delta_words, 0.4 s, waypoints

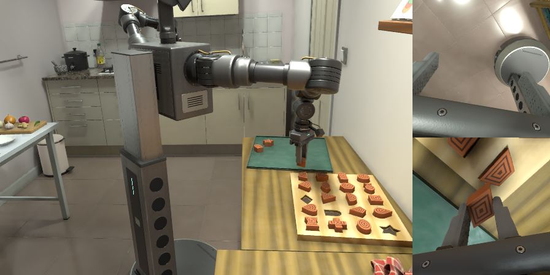R 355 565 1282, 0 100 1, -70 1 -71, 31. L -196 336 2038, 0 100 0, 58 0 -81, 110. Base. Camera 1433, -2 34 94, 100 5 0

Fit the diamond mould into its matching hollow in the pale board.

R left 24 down 1 near 151 cw 16 close 10 L right 0 B500500500
